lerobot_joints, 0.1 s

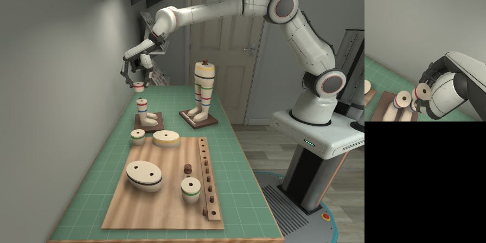R joints 29 37 64 -7 46 -19, 771 -362 221, 4 -1 -100, 90 -43 4, 40, tips 21 34 176, 34 95 178, 9 95 178, -14 60 79, -31 60 72. Torso joints 531. Base. Camera 911 464 492, -34 -79 -50, -92 39 1
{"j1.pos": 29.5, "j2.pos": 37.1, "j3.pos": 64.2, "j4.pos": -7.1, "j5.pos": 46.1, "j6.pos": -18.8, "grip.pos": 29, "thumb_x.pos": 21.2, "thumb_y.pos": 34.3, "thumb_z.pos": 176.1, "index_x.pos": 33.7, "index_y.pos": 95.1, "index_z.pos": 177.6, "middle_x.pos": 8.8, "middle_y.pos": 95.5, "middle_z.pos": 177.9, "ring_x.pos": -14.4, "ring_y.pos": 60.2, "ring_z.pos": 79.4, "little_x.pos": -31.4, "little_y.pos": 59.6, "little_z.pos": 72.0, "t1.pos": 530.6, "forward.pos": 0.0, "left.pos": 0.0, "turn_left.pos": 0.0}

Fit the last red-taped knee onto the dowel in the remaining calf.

{"j1.pos": 32.2, "j2.pos": 38.7, "j3.pos": 61.8, "j4.pos": -5.8, "j5.pos": 47.3, "j6.pos": -22.0, "grip.pos": 18, "thumb_x.pos": 21.8, "thumb_y.pos": 51.3, "thumb_z.pos": 172.2, "index_x.pos": 32.6, "index_y.pos": 87.4, "index_z.pos": 175.8, "middle_x.pos": 8.1, "middle_y.pos": 85.7, "middle_z.pos": 174.9, "ring_x.pos": -14.7, "ring_y.pos": 60.5, "ring_z.pos": 79.2, "little_x.pos": -30.8, "little_y.pos": 59.5, "little_z.pos": 71.8, "t1.pos": 530.6, "forward.pos": 0.0, "left.pos": 0.1, "turn_left.pos": 0.0}
